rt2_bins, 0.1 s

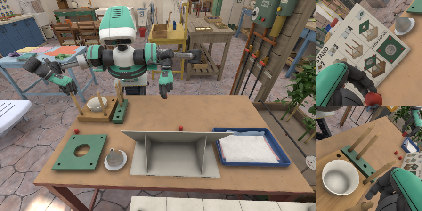R 451 -252 216, -1 0 -100, -17 98 0, 12, tips 15 28 124, 15 66 125, 7 44 66, -10 40 60, -22 40 54. L 467 293 201, 12 12 -99, -97 21 -10, 17, tips 17 -30 124, 24 -61 126, 6 -62 125, -10 -43 56, -22 -42 51. Base. Camera 1163 283 696, -77 -3 -63, -2 100 -3

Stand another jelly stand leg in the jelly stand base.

0 128 128 128 128 128 128 221 128 128 128 128 128 128 128 126 130 128 128 129 128 128 128 128 128 128 128 128 128 251 128 128 128 128 128 128 128 128 128 128 128 128 128 128 128 128 128 128
